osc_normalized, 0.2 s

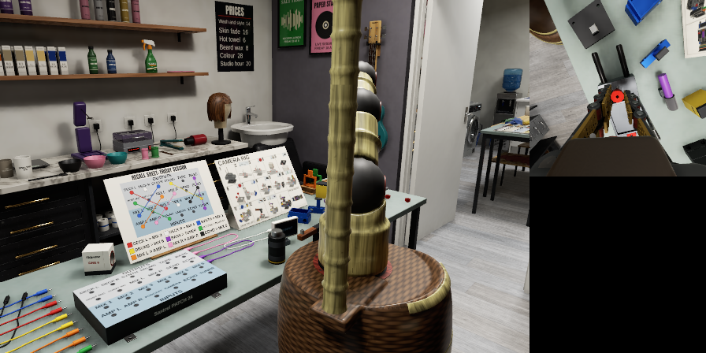R 388 -682 156, 0 1 -100, 94 -35 0, 23. Base. Camera -335 765 629, 61 -74 -27, -77 -63 -1

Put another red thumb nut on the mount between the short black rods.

[0.003, 0.011, -0.029, -0.011, -0.004, 0.000, 0.81, 0.000, 0.000, 0.000]
